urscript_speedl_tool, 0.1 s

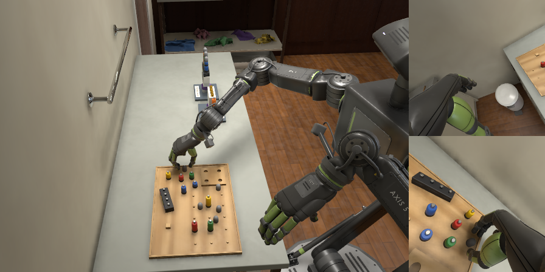R -86 912 1006, 0 100 1, -100 0 -9, 31, tips 15 24 124, 24 70 125, 6 70 125, -10 40 66, -21 39 60. L 172 613 490, 0 100 0, 96 0 28, 96, tips 15 12 123, 21 -106 124, 4 -106 125, -13 -107 122, -28 -104 102. Base. Camera 949, -1 61 79, 100 1 0

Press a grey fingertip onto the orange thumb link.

speedl(in_tool([-0.005, 0.006, 0.017, 0.00, 0.00, 0.00]), a=5) # right
rq_move(172) # right
set_thumb([0.000, 0.000, 0.000]) # right
set_index([0.000, 0.000, 0.000]) # right
set_middle([0.000, 0.000, 0.000]) # right
set_ring([0.000, 0.000, 0.000]) # right
set_little([0.000, 0.000, 0.000]) # right
speedl(in_tool([0.000, 0.000, 0.000, 0.00, 0.00, 0.00]), a=5) # left
rq_move(0) # left
set_thumb([0.000, 0.000, 0.000]) # left
set_index([0.000, 0.000, 0.000]) # left
set_middle([0.000, 0.000, 0.000]) # left
set_ring([0.000, 0.000, 0.000]) # left
set_little([0.000, 0.000, 0.000]) # left
set_base([0.000, 0.000, 0.00])
